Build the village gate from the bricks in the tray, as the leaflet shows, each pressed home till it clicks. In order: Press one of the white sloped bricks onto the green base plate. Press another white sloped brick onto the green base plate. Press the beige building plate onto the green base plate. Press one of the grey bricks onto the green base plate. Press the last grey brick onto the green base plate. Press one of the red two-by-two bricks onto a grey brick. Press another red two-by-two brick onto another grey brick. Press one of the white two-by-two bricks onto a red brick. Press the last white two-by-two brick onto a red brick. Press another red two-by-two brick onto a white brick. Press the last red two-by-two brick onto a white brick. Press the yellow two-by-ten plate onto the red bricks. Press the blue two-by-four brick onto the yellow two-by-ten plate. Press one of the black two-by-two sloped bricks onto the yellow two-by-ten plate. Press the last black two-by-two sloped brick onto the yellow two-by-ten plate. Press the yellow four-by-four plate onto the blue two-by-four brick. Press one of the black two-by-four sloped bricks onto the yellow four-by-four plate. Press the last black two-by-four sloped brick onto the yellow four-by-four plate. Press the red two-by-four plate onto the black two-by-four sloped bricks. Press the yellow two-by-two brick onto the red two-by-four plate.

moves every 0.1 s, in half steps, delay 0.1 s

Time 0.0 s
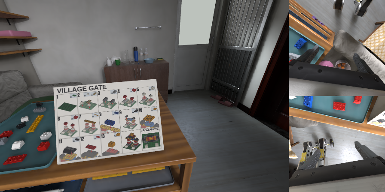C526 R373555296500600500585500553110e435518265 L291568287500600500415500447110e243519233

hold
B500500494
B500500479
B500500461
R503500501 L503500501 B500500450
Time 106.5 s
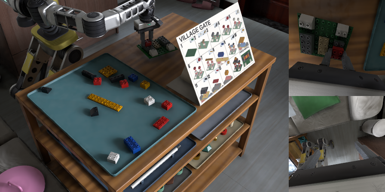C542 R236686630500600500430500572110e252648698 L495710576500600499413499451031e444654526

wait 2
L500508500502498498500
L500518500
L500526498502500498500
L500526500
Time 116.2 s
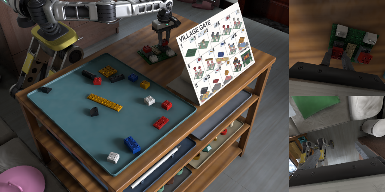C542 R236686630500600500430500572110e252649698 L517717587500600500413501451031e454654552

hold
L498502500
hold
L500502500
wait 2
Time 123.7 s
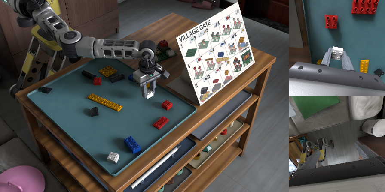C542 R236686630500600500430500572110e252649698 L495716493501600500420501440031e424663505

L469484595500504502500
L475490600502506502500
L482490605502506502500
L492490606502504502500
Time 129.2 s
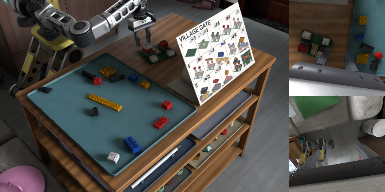C542 R236686630500600500430500572110e252649698 L491696551509599489419501442046e434657513

L478500390485488490500
L478502390487486490500
L478500390487486490500e429526458
L478500390487488490500e427504460
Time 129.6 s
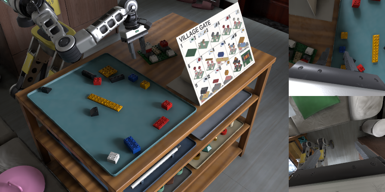C542 R236686630500600500430500572110e252649698 L486696528519597482425502434046e421667502

L478498390485488488500e422502463
L478496390485488488500
L478498390487488488500
L480500390489486489500
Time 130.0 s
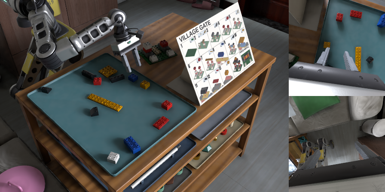C542 R236686630500600500430500572110e252649698 L481695504528592474431501427046e404669495

L478498390490486487500
L478498390488488486500
L478498390488488486500
L480498392490486487500e447522501
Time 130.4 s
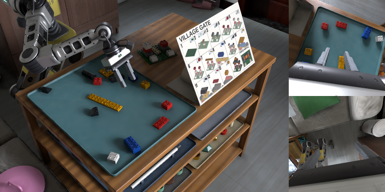C542 R236686630500600500430500572110e252649698 L477695481540587470439501421046e389672492

L478498392490486487500
L478498392490488487500
L478498392490488485500
L480498392492486485500
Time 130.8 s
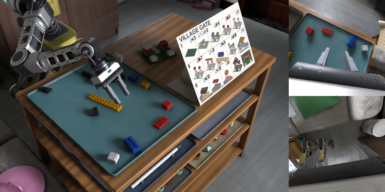C542 R236686630500600500430500572110e252649698 L472695458551580469447501415046e379675492

L480498392492486485500
L478496392490488485500
L478496394492488485500
L481496401492488487500
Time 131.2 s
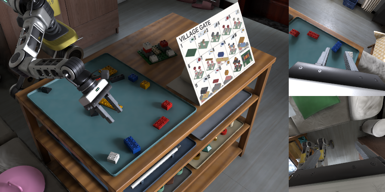C542 R236686630500600500430500572110e252649698 L467694435562572470456501410046e377676492

L484498411492488487500
L487496430493492489500
L492498451497494492500
L497498473
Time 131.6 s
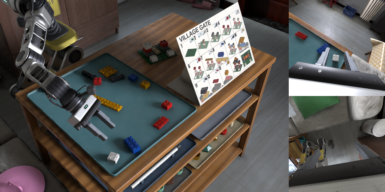C542 R236686630500600500430500572110e252649698 L464694418570565472462501407046e385673492

hold
hold
hold
R500502500
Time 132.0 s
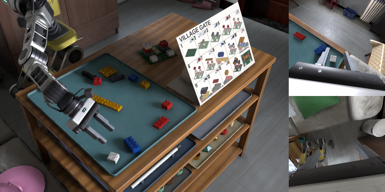C542 R236686630500600500430500572110e252649698 L463693415571564473463501407046e388671492

R500510500e500508500 L502510500e502514500
R500526500e500526500 L500526500e502530500
R500540500e500542500 L500542500e502544500
R500550500e502546502 L500550500e500550500
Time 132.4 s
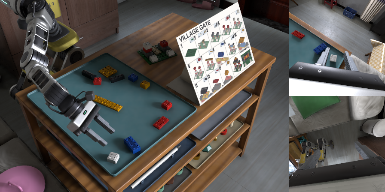C542 R236690630500600500430500572110e252651698 L463697415571564472463501407046e388674492

R500554500e502546502 L502552502e500550500
R500548500e502542502 L500548500e500546500
R500536500e498546498 L500538500e500540500
R500520500e496534497 L500522500e500526500
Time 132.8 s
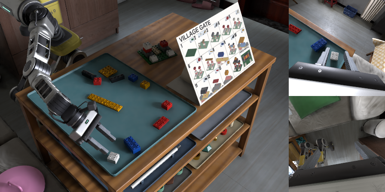C542 R236701630500600500430500572110e253660699 L463708415571564472463501407046e388684492

Re498514500
hold
R500502500
hold
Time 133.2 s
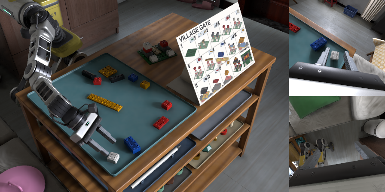C542 R236702630500600500430500572110e252665698 L464709416571564472463501407046e388688492

hold
L504516499
L515540496498498500500
L517552496
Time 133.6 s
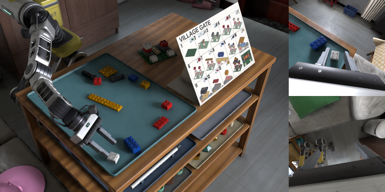C542 R235702630500600500430500572110e252665698 L464712415571564472463501407046e389688492

L508548499
L500534500
L498524500
L500514500
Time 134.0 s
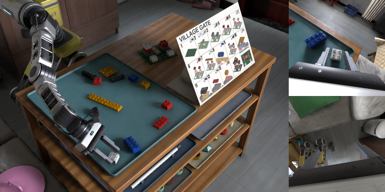C542 R235702630500600500430500572110e252665698 L466721415572564473464500407046e392691493

L500508500
hold
hold
L500500500500500500460
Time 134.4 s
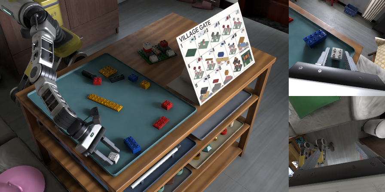C542 R236702630500600500430500572110e252665698 L466722415572564472464500407046e392692493

L500500500500500500460
L500500500500500500460
L500500500500500500490
L500500500500500500490
L500500500500500500490
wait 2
L501476504500498500500
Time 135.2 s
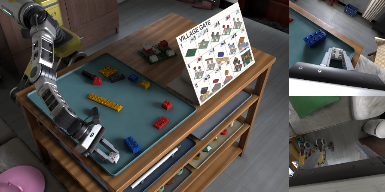C542 R236702630500600500430500572110e252665698 L466722415572564472464500407031e392692493

L504454515500496500500
L512450546500492500500
L521464582500488500500
L526480604500484500500
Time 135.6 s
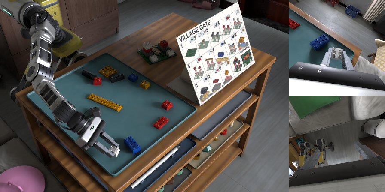C542 R236702630500600500430500572110e252665698 L467715419572564474467500406031e388692493

L529490613500482500500
L529494613502482500500e472534510
L529496613502482500500e482532512
L529494613502482500500
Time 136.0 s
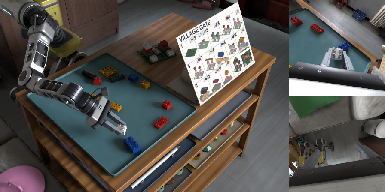C542 R236702630500600500430500572110e252665698 L473712442575564482478499403031e379699495

L531494613500482500500
L531494613500482500500
L530494611502482500500
L528494611502482500500
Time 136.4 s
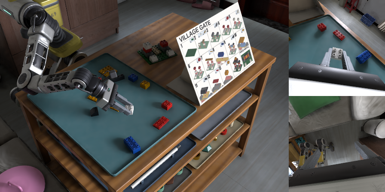C542 R236702630500600500430500572110e252665698 L479710465576564491490499401031e376703496

L529494613500482500500
L529492613500482500500e520508503
L530492611500482500500
L528492611502484500500
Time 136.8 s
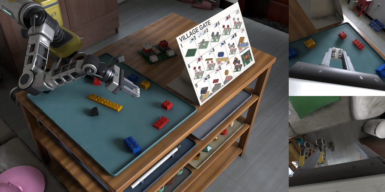C542 R236702630500600500430500572110e252665698 L485709489577564501502499400031e378704497

L528494611502484500500
L528494611500482500500
L528494611500482500500
L528492611500484500500
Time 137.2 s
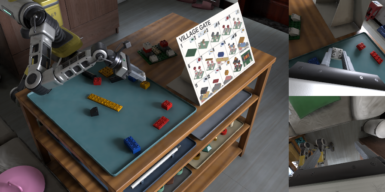C542 R236702630500600500430500572110e252665698 L491708513576564511515500401031e385703496

L528492611500484500500
L528492611500482500500e562486506
L528494611502482500500
L528494611500484500500
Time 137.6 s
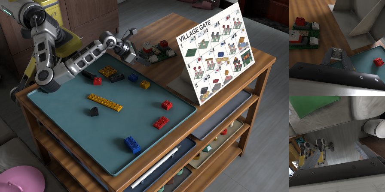C542 R236702630500600500430500572110e252665698 L497706536574565520527499404031e397699497

L526492610500484500500
L526492610500482500500
L526492608500484500500
L524494604500484500500
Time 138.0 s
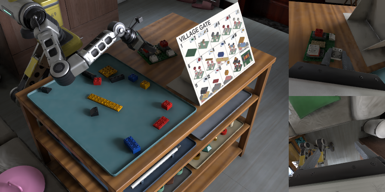C542 R235702630500600500430500572110e252665698 L503705560571565529538499408031e412692500

L522494594500486498500
L518496573502488500500
L513496552502492500500
L506498527
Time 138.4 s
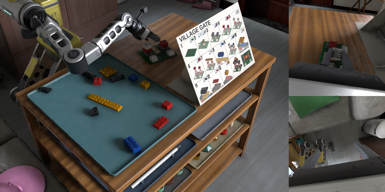C542 R236702630500600500430500572110e252665698 L508703580567565536547500412031e426683506

L501498510
hold
hold
L511502506
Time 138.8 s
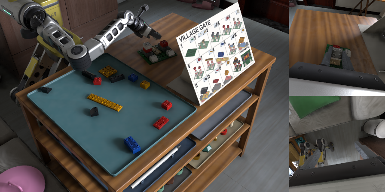C542 R236702630500600500430500572110e252665698 L509703583567564537549500413031e428681507

L523504511
L530506516
L528506516
L528510516
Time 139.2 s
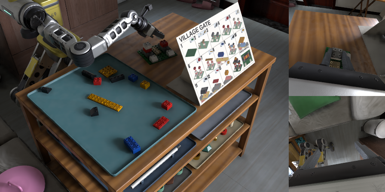C542 R236702630500600500430500572110e252665698 L514704586567565537549500413031e431678510

L526514514500500498500
L517520508
L506526503
L500524500
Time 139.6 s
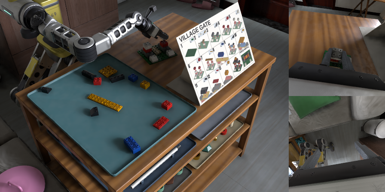C542 R236702630500600500430500572110e252665698 L518707588567564537549500413031e434675513

L498516500
L498510500
hold
hold
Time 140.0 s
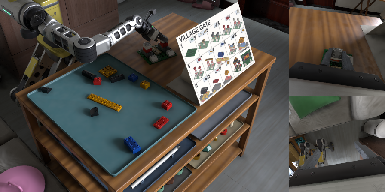C542 R236702630500600500430500572110e252665698 L518711588567564537549500413031e434675513

hold
L502500500
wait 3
L500502500
L500506500
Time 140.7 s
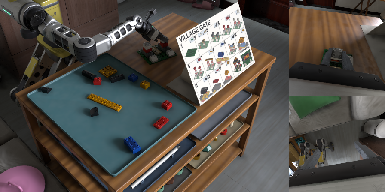C542 R236702630500600500430500572110e252665698 L518711588567564537549500413031e434675513

L500510500
L500512500
L500520500
L500530500
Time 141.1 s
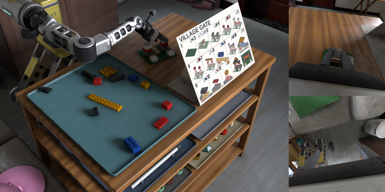C542 R235702630500600500430500572110e252665698 L518711588568563538549500413031e434675513

hold
L500532498
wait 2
L500528498
L500524498
hold
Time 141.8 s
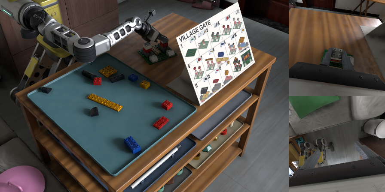C542 R235703630500600500430500572110e252665698 L518711588569562538549500413031e434675513

L500522500
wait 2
L500510500498500502500
L500498500500500500500
L500484500
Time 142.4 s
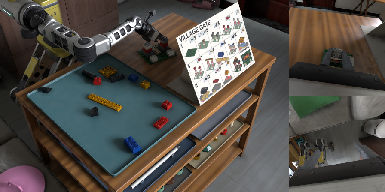C542 R235702630500600500430500572110e252665698 L518711588568563538549500413031e434675513

L500470500
L500466500
L494472497
L464480479498500502500
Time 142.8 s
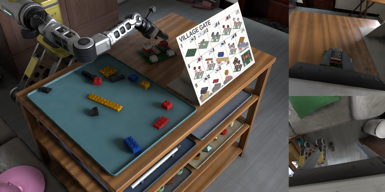C542 R235702630500600500430500572110e252665698 L518706588568563538549500413031e434675513

L438486464497500504500
L451494471
L481500489
L498502500
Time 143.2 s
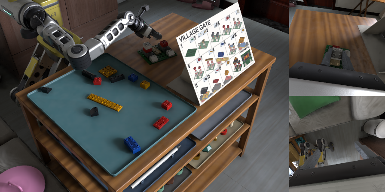C542 R235702630500600500430500572110e252665698 L509703583567564537549500413031e428680507

hold
hold
hold
L511502506
L524504513
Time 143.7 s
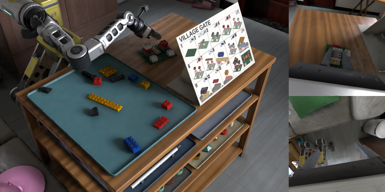C542 R236702630500600500430500572110e252665698 L509703583567564537549500413031e427680507

L530506518
L528508516
L528510516
L526514516502502500500
